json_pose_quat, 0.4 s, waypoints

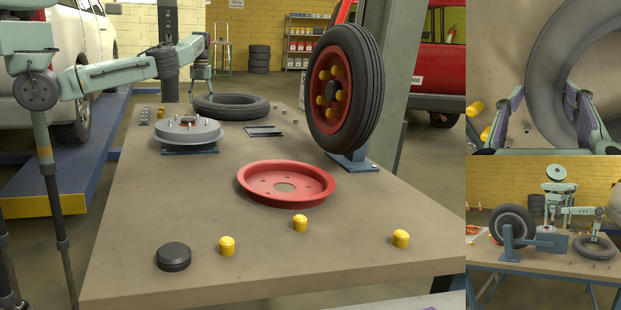R 559 560 51, 0 0 -100, 100 9 0, 68. Base. Camera 885 -872 357, -12 93 -35, 99 14 3
{"arm": {"position": [0.559, 0.560, 0.051], "rotation": [0.001, -0.676, -0.737, -0.002], "gripper": 0.068}, "base": [0.000, 0.000, 0.000]}

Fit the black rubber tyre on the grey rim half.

{"arm": {"position": [0.561, 0.559, 0.100], "rotation": [0.000, -0.696, -0.718, 0.000], "gripper": 0.054}}
